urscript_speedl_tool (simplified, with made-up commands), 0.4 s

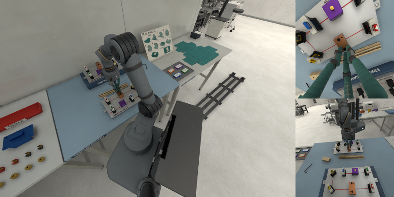R -239 595 515, -1 100 0, -62 0 -78, 17. Base. Camera 667, 0 81 58, 100 0 0

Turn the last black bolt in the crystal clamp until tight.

speedl(in_tool([0.001, -0.001, -0.001, 0.01, -0.02, -2.15]), a=5)
rq_move(220)
set_base([0.000, 0.000, 0.000])
